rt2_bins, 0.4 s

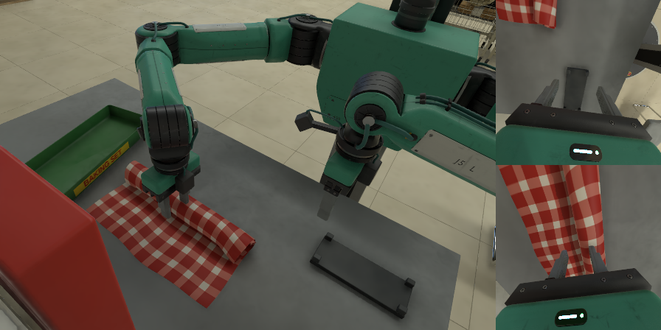R 622 -261 61, -1 0 -100, -100 9 1, 42. L 506 28 171, -3 1 -100, -100 8 3, 76. Camera 945 54 596, -66 -32 -67, -51 85 10

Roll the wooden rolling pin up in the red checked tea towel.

0 147 127 138 128 128 128 157 128 128 128 128 128 128 80
